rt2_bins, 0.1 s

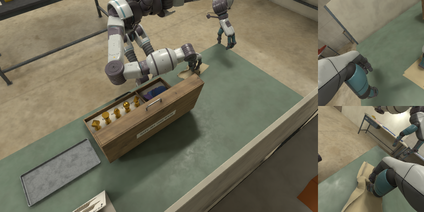R 632 56 20, 1 1 -100, -20 98 1, 0, tips 22 48 152, 30 68 154, 6 67 153. L 660 297 132, -1 0 -100, -100 -1 1, 60, tips 21 -18 153, 30 -98 155, 6 -99 155. Base. Camera 1421 -769 1056, -51 33 -79, 58 81 -4

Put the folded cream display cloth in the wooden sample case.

0 128 128 130 128 128 128 255 128 128 128 128 128 128 128 128 128 128 128 128 128 128 128 126 128 128 128 128 128 128 128 128 128 128 128 128
